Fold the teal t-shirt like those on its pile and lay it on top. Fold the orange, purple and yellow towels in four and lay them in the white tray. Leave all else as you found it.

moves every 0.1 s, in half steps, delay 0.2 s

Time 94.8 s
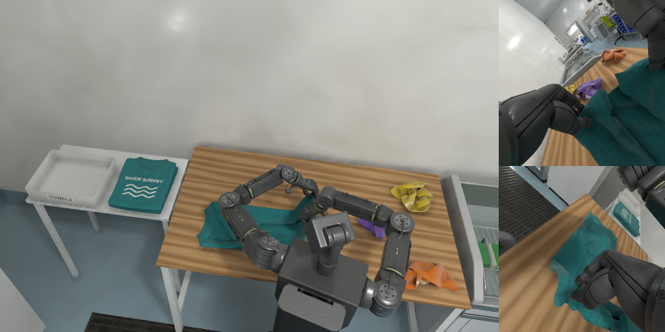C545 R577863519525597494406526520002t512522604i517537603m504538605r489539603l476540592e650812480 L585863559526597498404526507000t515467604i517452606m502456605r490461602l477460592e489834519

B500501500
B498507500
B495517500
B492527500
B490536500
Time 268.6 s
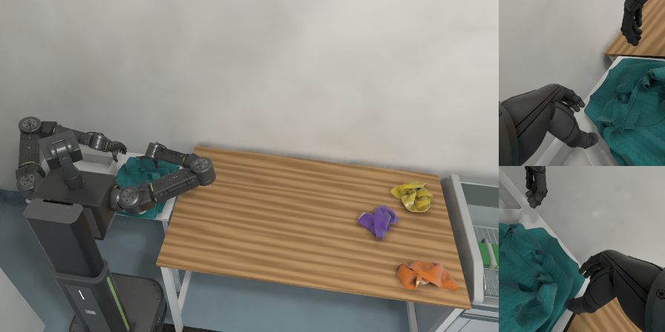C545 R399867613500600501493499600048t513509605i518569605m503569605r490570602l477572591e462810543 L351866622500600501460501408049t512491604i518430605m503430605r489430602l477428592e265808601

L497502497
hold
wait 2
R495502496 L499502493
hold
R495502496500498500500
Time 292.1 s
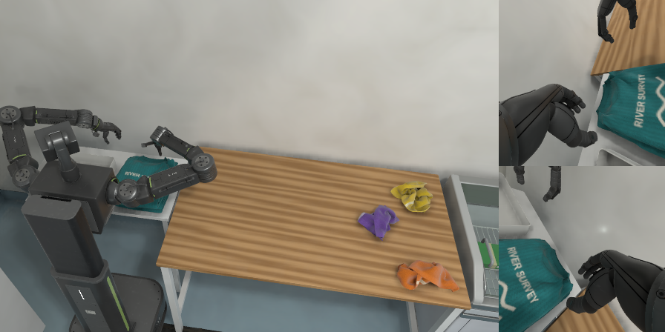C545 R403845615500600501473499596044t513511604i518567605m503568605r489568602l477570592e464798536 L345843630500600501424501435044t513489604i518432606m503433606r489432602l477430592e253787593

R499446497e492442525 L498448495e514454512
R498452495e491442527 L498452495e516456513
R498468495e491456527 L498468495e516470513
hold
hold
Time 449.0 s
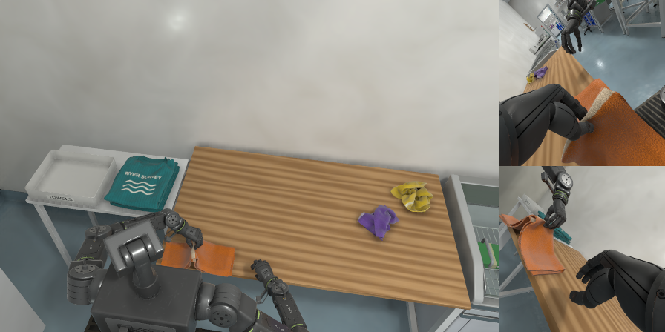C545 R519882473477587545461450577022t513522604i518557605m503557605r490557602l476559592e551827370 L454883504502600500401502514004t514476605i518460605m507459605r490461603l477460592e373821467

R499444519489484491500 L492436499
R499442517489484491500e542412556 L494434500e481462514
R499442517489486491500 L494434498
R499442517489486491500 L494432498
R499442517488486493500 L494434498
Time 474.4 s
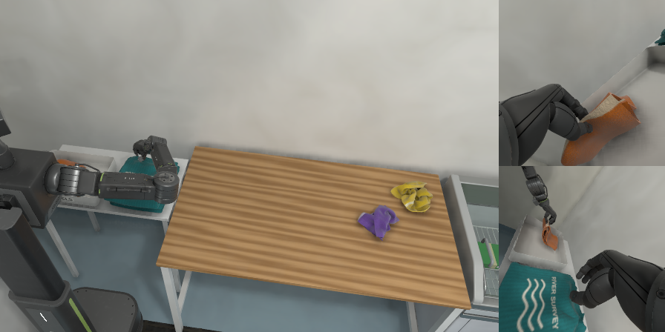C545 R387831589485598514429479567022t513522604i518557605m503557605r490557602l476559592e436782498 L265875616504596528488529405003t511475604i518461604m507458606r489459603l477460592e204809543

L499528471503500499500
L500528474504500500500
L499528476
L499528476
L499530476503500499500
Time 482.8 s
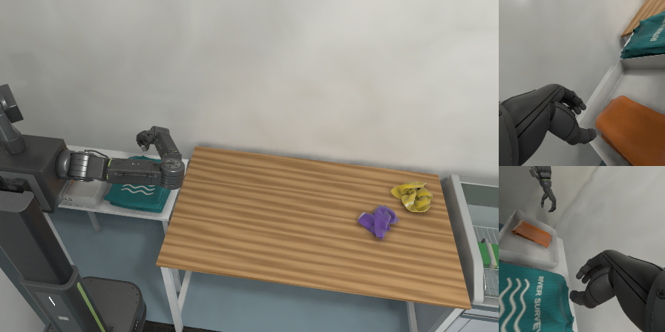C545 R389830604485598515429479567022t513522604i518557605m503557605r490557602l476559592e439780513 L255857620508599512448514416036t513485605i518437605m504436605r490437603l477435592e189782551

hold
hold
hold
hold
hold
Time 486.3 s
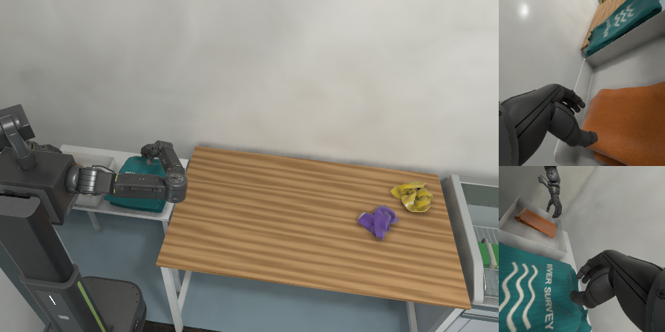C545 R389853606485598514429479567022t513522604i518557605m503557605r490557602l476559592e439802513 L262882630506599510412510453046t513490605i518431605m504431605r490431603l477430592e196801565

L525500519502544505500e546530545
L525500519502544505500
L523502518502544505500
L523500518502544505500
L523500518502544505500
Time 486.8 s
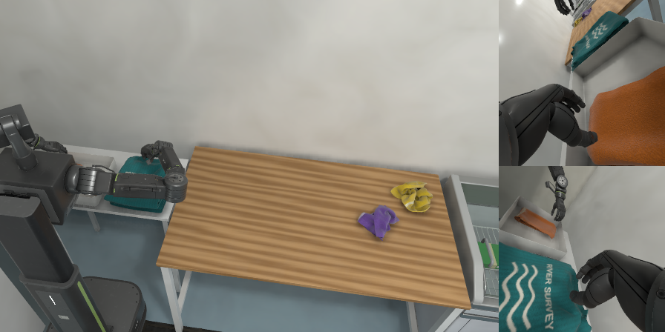C545 R389853606485598514429479567022t513522604i518557605m503557605r490557602l476559592e439802513 L266882635505599510402507482046t513490605i518431605m504431605r490431603l477430592e202805571

L523502518502544505500
L523502518504542506500
L521500517504540506500
L517500511502530505500
hold
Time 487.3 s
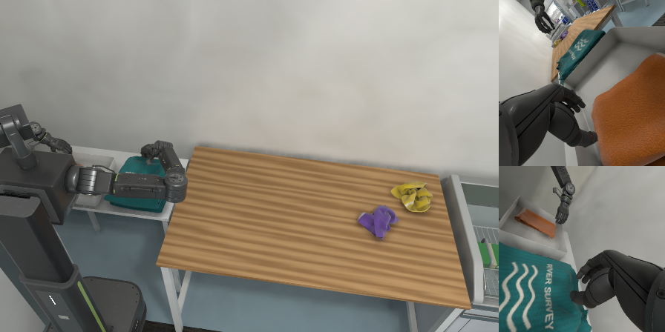C545 R389853606485598514429479567022t513522604i518557605m503557605r490557602l476559592e439802513 L271882639505599510401504513046t513490605i518431605m504431605r490431603l477430592e211809579

hold
hold
hold
hold
hold
hold
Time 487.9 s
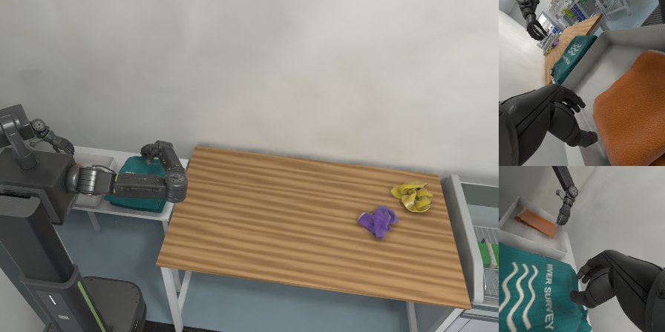C545 R389853606485598514429479567022t513522604i518557605m503557605r490557602l476559592e439802513 L272882641504599510403502523046t513490605i518431605m504431605r490431603l477430592e215810582

L500500494
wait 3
L501514498
L501528503
L502540505
L503542508
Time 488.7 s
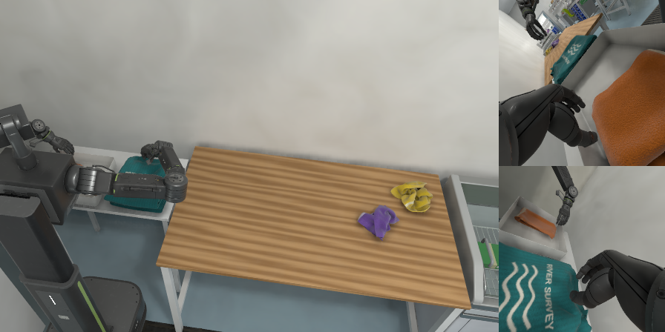C545 R389853606485598514429479567022t513522604i518557605m503557605r490557602l476559592e439802513 L272884641504599510403502523046t513490605i518431605m504431605r490431603l477430592e216810582

L504544506e554532520
L502542505e556530521
L502542501
L501538498
L502538496
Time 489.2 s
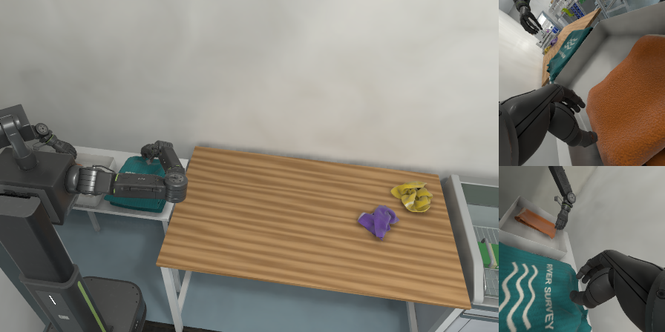C545 R389853606485598514429479567022t513522604i518557605m503557605r490557602l476559592e439802513 L272892643504599510403502523046t513490605i518431605m504431605r490431603l477430592e221815584

L502536494
L503532493
L501526492
L501522492
L501520492
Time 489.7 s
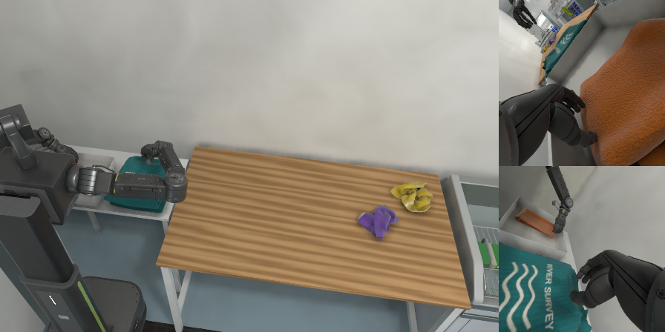C545 R389853606485598514429479567022t513522604i518557605m503557605r490557602l476559592e439802513 L272900644504599510403502523046t513490605i518431605m504431605r490431603l477430592e226819584

L500514494
hold
hold
hold
Li500500501
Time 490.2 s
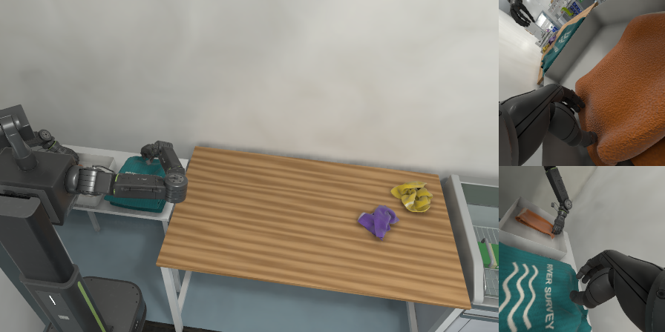C545 R389853605485598514429479567022t513522604i518557605m503557605r490557602l476559592e439802513 L272903644505599510403502523046t513490605i518431605m504431605r490431603l477430592e228822584

hold
Lt500495500i500505501m500505500r500505500l500505500
Li500505500
L502504494m500505500r500505500l500505500
L500504494t500495500i500505500m500505500r500506500l500505500
Lt500495500i500505500m500505500r500506500l500505500
Lm500505500r500506500l500505500
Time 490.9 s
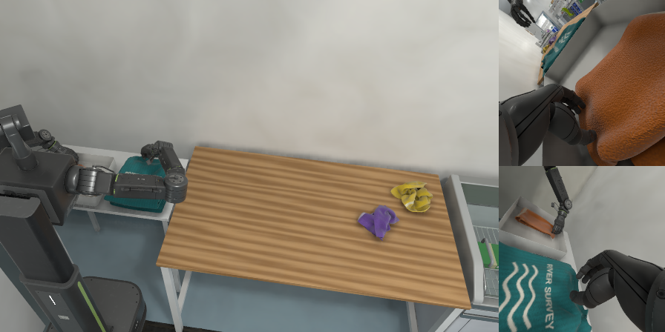C545 R389853606485598514429479567022t513522604i518557605m503557605r490557602l476559592e439802513 L272903644505599510403503523039t513486605i518433605m504436605r490436603l477434592e228822584

Lt500495500i499505500m500505500r500506500l500505500
Lt500495500m500505500r500506500l500505500
Lt500495500m500505500r500506500l500505500
Lt500494500i500506500m500505500r500506500l500505500
Lt500494500m500505500r500506499l500505500
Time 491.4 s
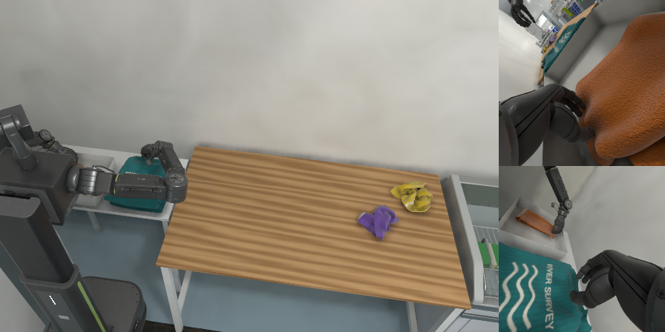C545 R389853606485598514429479567022t513522604i518557605m503557605r490557602l476559592e439802513 L272903644505599510403503523030t512481605i518434606m504443605r490444603l477442592e228822584

Lt500494500i500501500m500505500r500506499l500505500
Lt501493500m500506500r500506500l500505500
Lt501493500m500506500l501506500
Lt500492499m500506499r500505500l501506500
Lt500492499i500501500m500507499r500506500l500506500
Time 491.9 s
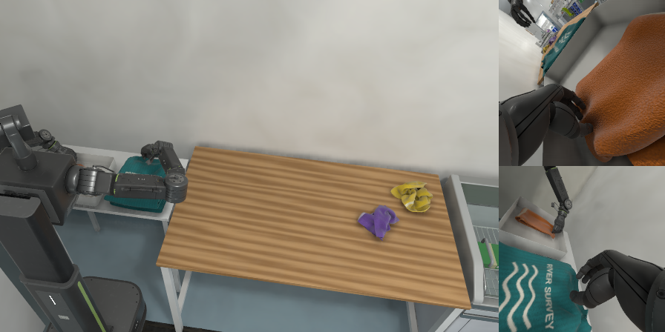C545 R389853606485598514429479567022t513522604i518557605m503557605r490557602l476559592e439802513 L272903644505599510403503523021t512475605i518435606m504449606r490452602l476449592e228822584

Lt500491499m500507499r500506500l500505500
Lm500503499l500505500
Lm500504498r500501500
Lt502483494i500508499m500508496r500492499l500493500
Lt503473487i500514498m501512495
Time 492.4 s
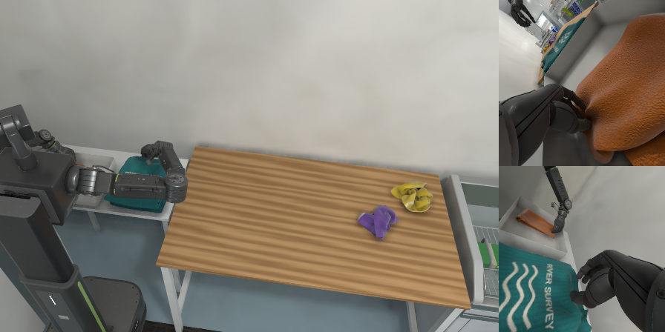C545 R389853606485598514429479567022t513522604i518557605m503557605r490557602l476559592e439802513 L272903644505599510403503523013t512469606i517435605m503453607r490461603l477458592e228822584

Lt505466480i500519496m501514493
Lt504469482
Lm502515493
Lt502478486
Lt501479487l500501500
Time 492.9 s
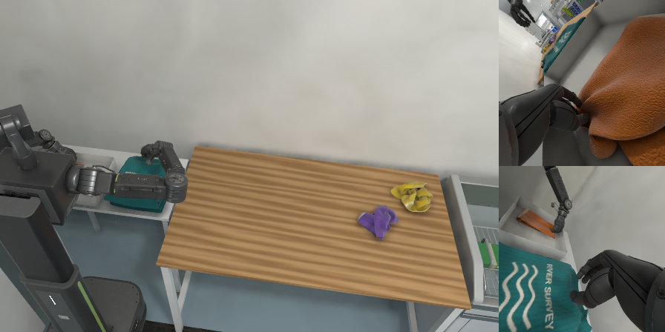C545 R389853606485598514429479567022t513522604i518557605m503557605r490557602l476559592e439802513 L272903644505599510403503523000t515456601i517441605m501455606r490453602l476451592e228822584

Lt498479487
hold
hold
L499496491
L500488489
L499480487
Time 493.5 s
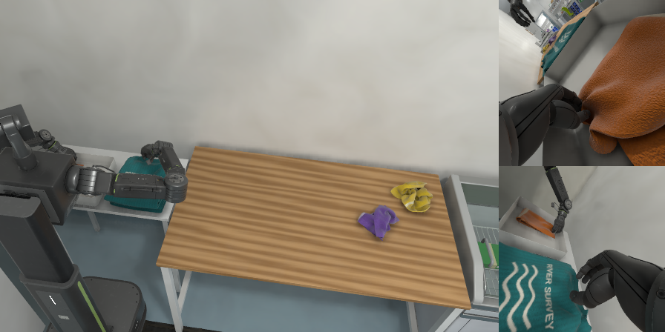C545 R389853606485598514429479567022t513522604i518557605m503557605r490557602l476559592e439802513 L272903644505599510403502523000t520455601i518441605m507455607r490453602l476452592e228822584

L499476487
L499472487
L499472487
L499468482504498502500
L497466477506498500500
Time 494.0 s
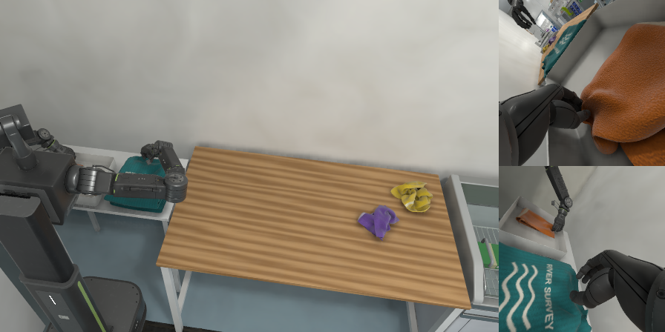C545 R389853606485598514429479567022t513522604i518557605m503557605r490557602l476559592e439802513 L272900643504599510403502523000t520455601i518441605m507455607r490453602l476452592e224820584

L494464472509496499500e471478492
L494462467509496499500
L495460465509496499500
L495462465509498499500
L494462467509498499500
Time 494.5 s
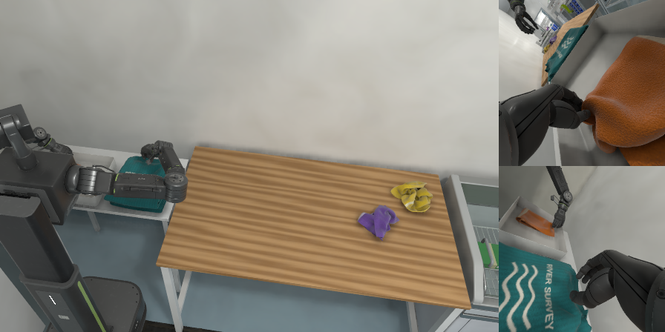C545 R389853606485598514429479567022t513522604i518557605m503557605r490557602l476559592e439802513 L271893639504599514402501521000t520455601i518441605m507455607r490453602l476452592e216814581

L493464469509498499500
L497474477
L498486484
hold
hold
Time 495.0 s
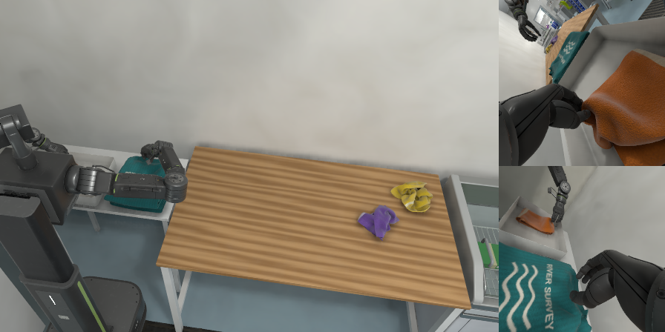C545 R389853606485598514429479567022t513522604i518557605m503557605r490557602l476559592e439802513 L269886634504598521402500520000t520455601i518441605m507455607r490453602l476452592e207809575

hold
hold
hold
L499486482504498500500
L498474469507498499500
L495462459512496498500
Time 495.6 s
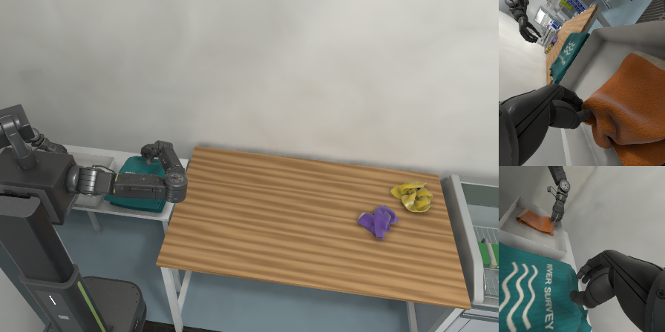C545 R389853606485598514429479567022t513522604i518557605m503557605r490557602l476559592e439802513 L269885633504598521402500520000t520455601i518441605m507455607r490453602l476452592e206808575

L493460454512496498500
L493458454512496498500
L494458452512498498500
L494458452512498498500
L496460453512498498500
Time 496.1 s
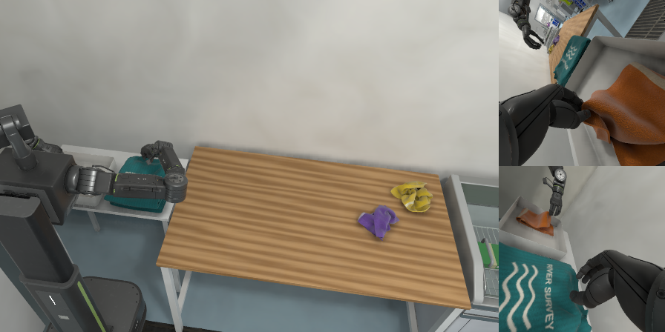C545 R389853606485598514429479567022t513522604i518557605m503557605r490557602l476559592e439802513 L268877626505596528401500517000t520455601i518441605m507455607r490453602l476452592e199804568

L495462455512496498500
L497466455509496499500
L497470455509498499500
L497472455507498499500
L497472455507498499500
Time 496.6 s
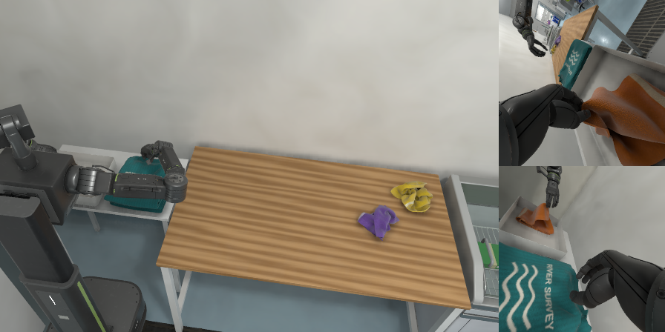C545 R389853606485598514429479567022t513522604i518557605m503557605r490557602l476559592e439802513 L266869618505593536401500515000t520455601i518441605m507455607r490453602l476452592e192799559

L497470455509498499500
L497470455509498499500
L498470454509498499500
L498472454509498499500
L499474456507498499500
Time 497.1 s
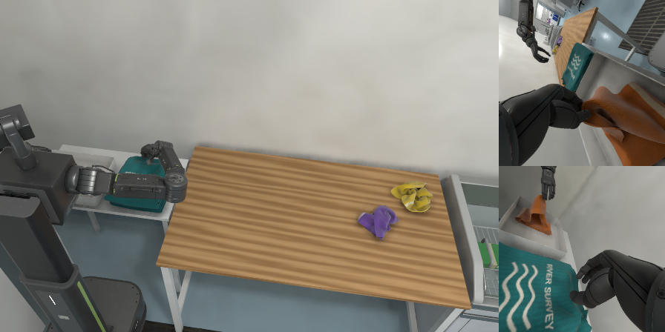C545 R389853606485598514429479567022t513522604i518557605m503557605r490557602l476559592e439802513 L265863610505591542401500514000t520455601i518441605m507455607r490453602l476452592e188796550

L500482468
L501490481503498499500
hold
hold
hold
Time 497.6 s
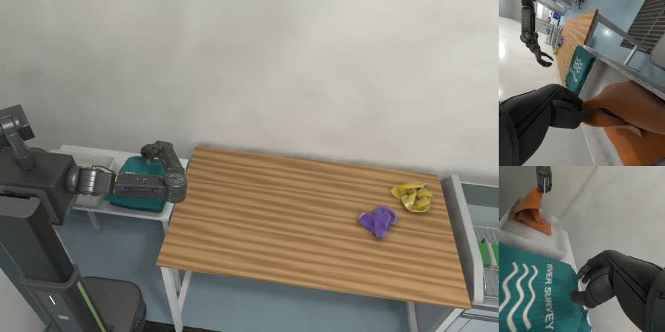C545 R389853606485598514429479567022t513522604i518557605m503557605r490557602l476559592e439802513 L264859604506589545401500512000t520455601i518441605m507455607r490453602l476452592e185793543

hold
hold
hold
L505502493
hold
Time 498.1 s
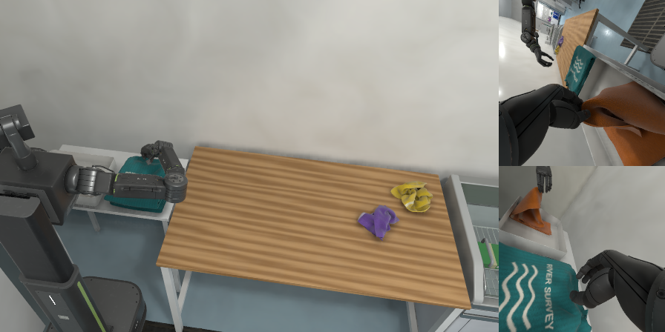C545 R389853606485598514429479567022t513522604i518557605m503557605r490557602l476559592e439802513 L264859604506589545401500512000t520455601i518441605m507455607r490453602l476452592e185793542

hold
hold
hold
hold
hold
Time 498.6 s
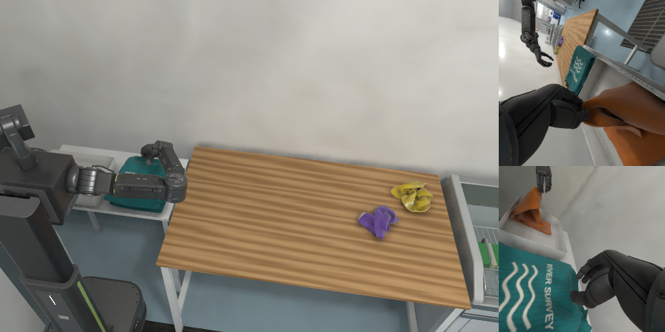C545 R389853606485598514429479567022t513522604i518557605m503557605r490557602l476559592e439802513 L264859603506589545401500512000t520455601i518441605m507455607r490453602l476452592e185793542

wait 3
R502494494 L507480505496496500500
R500488494 L509460515488492502500
R500482494 L512446522484490502500
R500480494 L513440525482488501500
R500478494 L513440525482488501500
R500478494 L513438525482488501500
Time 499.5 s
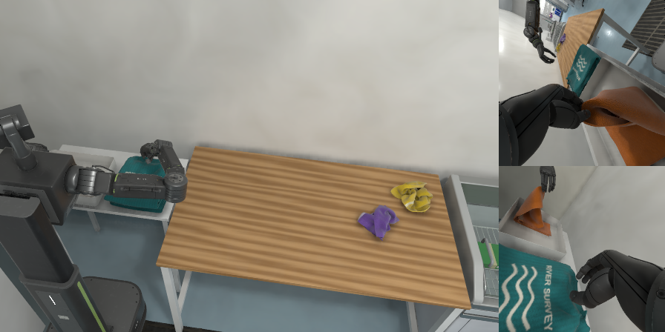C545 R389851606485598514429479567022t513522604i518557605m503557605r490557602l476559592e439802513 L265853606503592540400500508000t520455601i518441605m507455607r490453602l476452592e185793544

R500478494 L512438522483488499500e517490548
R500478494 L512436524483488499500
R500478494 L512438524482488501500
R500478494 L512438524482486501500
R499478493500502500500 L512436518483484499500
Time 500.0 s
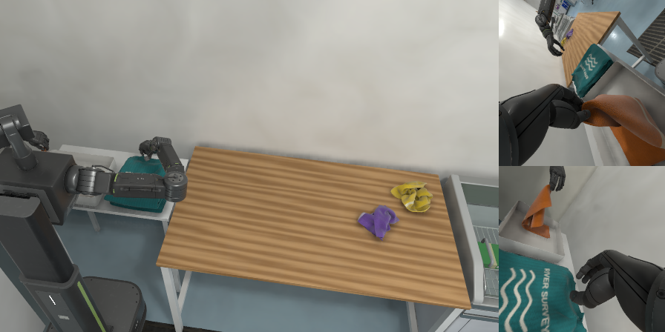C545 R388846605485598514429479567022t513522604i518557605m503557605r490557602l476559592e439800513 L266840611500596528400501500000t520455601i518441605m507455607r490453602l476452592e187791550

R497478492498506499500 L512432514486482498500
R495476491498508499500 L511430509488480497500
R496476490498510499500 L512428507488480497500
R496476490500510500500 L512428507488480497500
R495476491500510500500 L512428507488480497500
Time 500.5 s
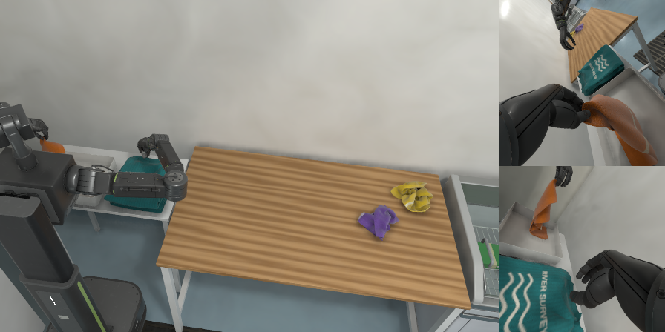C545 R387841605486598514431480569022t513522604i518557605m503557605r490557602l476559592e439798512 L268827615499599517401501488000t520455601i518441605m507455607r490453602l476452592e190788556

R495476491501508498500 L512428507488480497500
R495478491499508497500 L510428506488480497500e521476533
R495476491498508499500 L510428506488480497500
R495476491498510499500 L511430505490480498500
R495476491498510499500 L513428505488478497500
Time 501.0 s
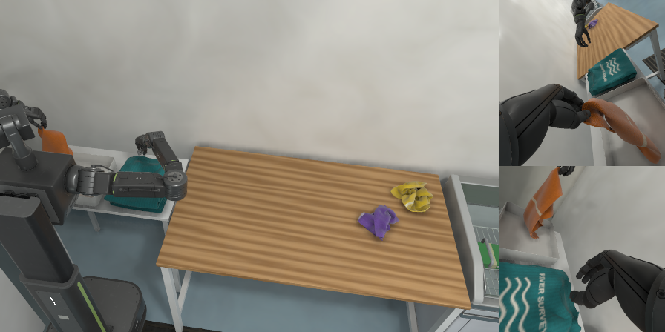C545 R386836604488598514435481574022t513522604i518557605m503557605r490557602l476559592e440796511 L270812617499600508403501474000t520455601i518441605m507455607r490453602l476452592e192784560

R497478492 L513432505490480498500
R499484493500506500500 L509450504493486497500
L506474500496492498500
L503490497
hold
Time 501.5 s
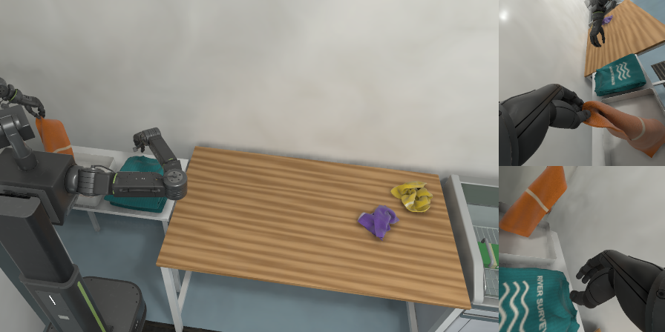C545 R384831603489598513439483577022t513522604i518557605m503557605r490557602l476559592e440795511 L272800619500600501407500462000t520455601i518441605m507455606r490453602l476452592e195779564

hold
hold
hold
hold
R507504494
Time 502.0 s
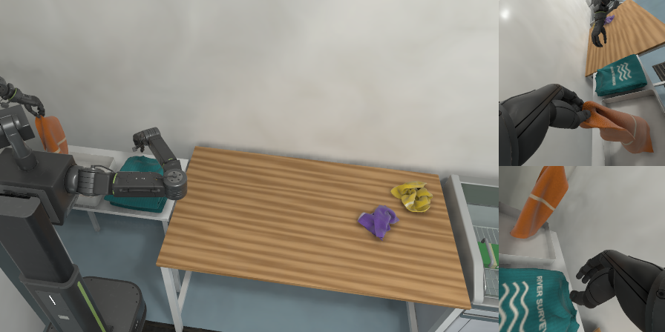C545 R384831603489598514440483578022t513522604i518557605m503557605r490557602l476559592e440795511 L272799619500600501408500461000t520455601i518441605m507455606r490453602l476452592e196779565

R509504493
hold
hold
hold
hold
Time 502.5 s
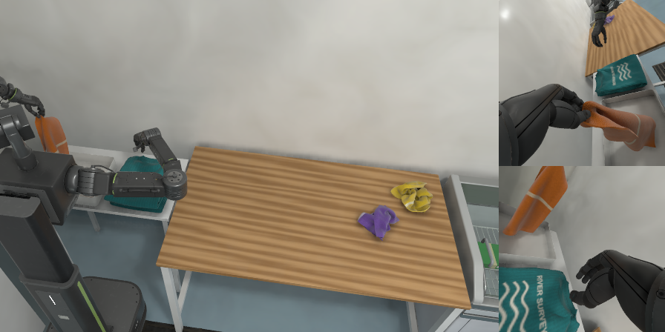C545 R385831603489598514440483578022t513522604i518557605m503557605r490557602l476559592e440794510 L272799619500600501408500461000t520455601i518441605m507455606r490453602l476452592e195779565

hold
R504498495 L502496496
R504488495e497508529 L502488496e508486512
R504474495e497492529 L502472494e508470512
R502456494e497474529 L504454495e508454512
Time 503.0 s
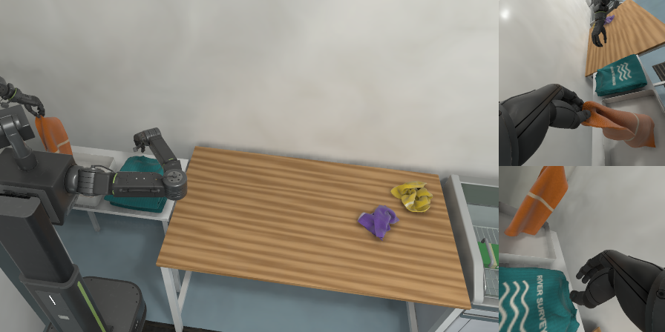C545 R385831603489598513440483578022t513522604i518557605m503557605r490557602l476559592e440794510 L272799619500600501408500461000t520455601i518441605m507455606r490453602l476452592e195779565

R502442494e497466529 L504440495e510444513
R504434495e496464531 L504432495e511442515
R504434495e496464531 L502434496e511442515
R504438495e496464531 L502436496e509442515
R504442495e496462531 L502440496e508442512
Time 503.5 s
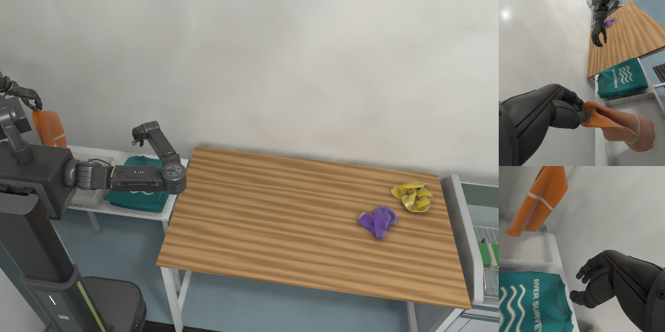C545 R385820603489598514440483578022t513522604i518557605m503557605r490557602l476559592e440785510 L272788619500600501408500461000t520455601i518441605m507455606r490453602l476452592e196770565

R504442495e496462531 L502438494e510442513
R504444495e496466531 L504442495e510444513
R504448495e496470531 L504446495e509448515
R504452495e496470531 L504450495e508448512
R504462495e496472531 L502460494e506452511
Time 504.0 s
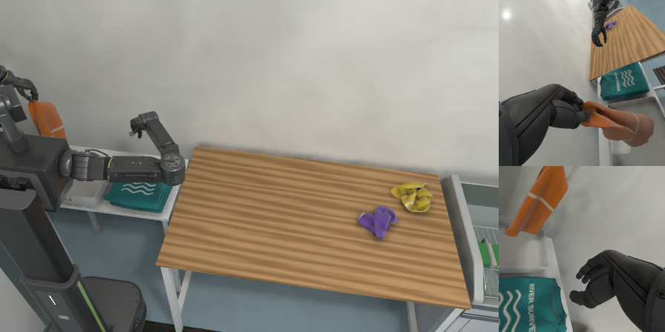C545 R385808603489598513440483578022t513522604i518557605m503557605r490557602l476559592e440773510 L272776619500600501408500461000t520455601i518441605m507455606r490453602l476452592e196758565

Re496488531 L502474494
hold
hold
R504500495 L503498497
hold
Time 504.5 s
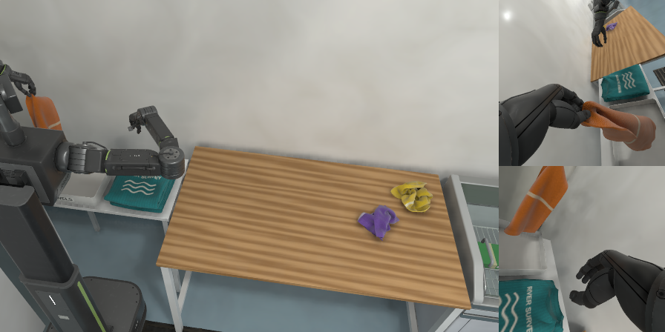C545 R385802603489598513440483578022t513522604i518557605m503557605r490557602l476559592e440764510 L272770619500600501408500461000t520455601i518441605m507455606r490453602l476452592e195749564

hold
hold
hold
hold
hold
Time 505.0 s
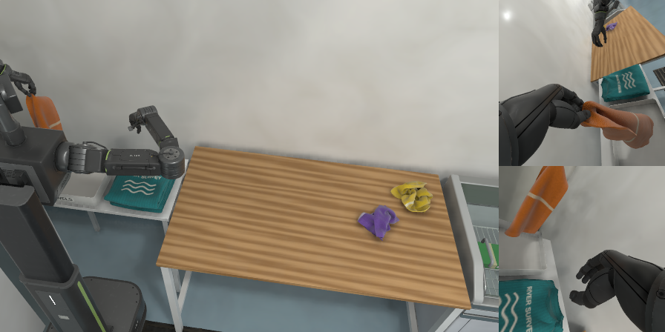C545 R385802603489598514440483578022t513522604i518557605m503557605r490557602l476559592e440764510 L272769619500600501408500461000t520455601i518441605m507455606r490453602l476452592e195749564

hold
hold
hold
hold
hold
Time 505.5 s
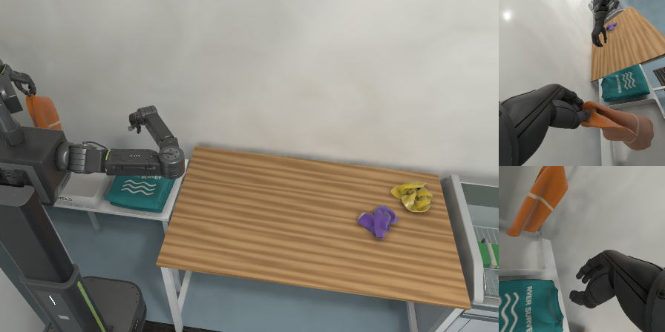C545 R385802603489598514440483578022t513522604i518557605m503557605r490557602l476559592e440764510 L272769619500600501408500461000t520455601i518441605m507455606r490453602l476452592e195749564

hold
hold
hold
hold
hold
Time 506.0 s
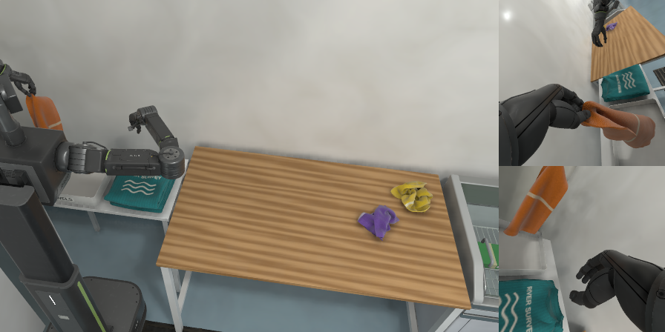C545 R385802603489598514440483578022t513522604i518557605m503557605r490557602l476559592e440764510 L272769619500600501408500461000t520455601i518441605m507455606r490453602l476452592e195749564

hold
hold
hold
hold
hold
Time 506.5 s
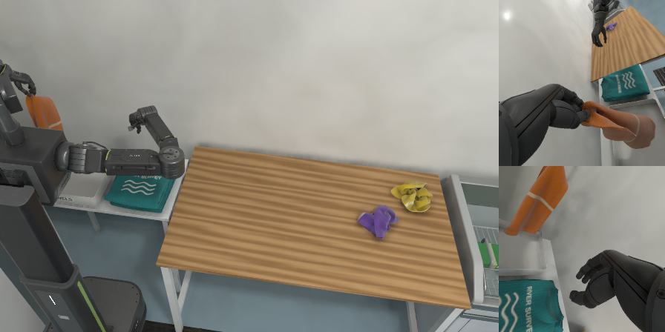C545 R385802603489598514440483578022t513522604i518557605m503557605r490557602l476559592e440764510 L272769619500600501408500461000t520455601i518441605m507455606r490453602l476452592e195749564

hold
hold
hold
hold
hold
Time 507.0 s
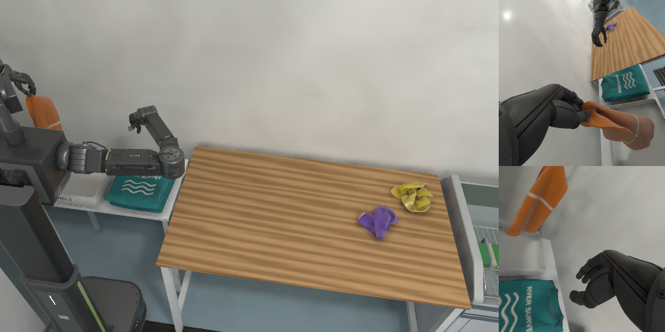C545 R385802603489598514440483578022t513522604i518557605m503557605r490557602l476559592e440764510 L272769619500600501408500461000t520455601i518441605m507455606r490453602l476452592e195749564

hold
hold
hold
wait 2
L509500499500490500500
L516500504501478498500
